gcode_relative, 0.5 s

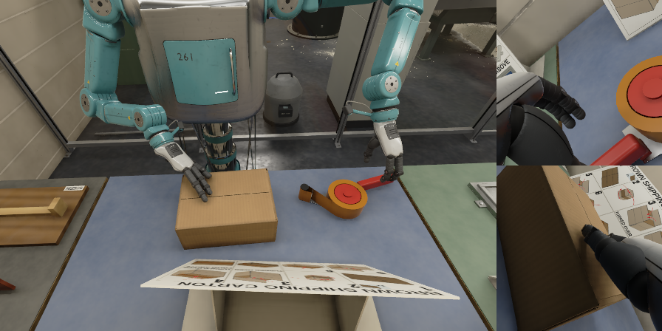R 383 -52 68, 28 4 -96, 70 68 23, 30, tips 55 104 75, 27 144 97, 4 153 102. L 362 491 103, 0 0 -100, -96 -28 0, 64, tips 15 -7 125, 22 -86 126, 4 -86 126. Base. Camera 839 125 616, -70 0 -71, 2 100 -2

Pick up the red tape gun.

T1 G91 G1 X0.0 Y0.0 Z0.0 A0.0 B0.0 C0.0 S15.0
T2 G91 G1 X-10.6 Y4.4 Z-63.7 A-0.1 B0.0 C2.2 S63.8
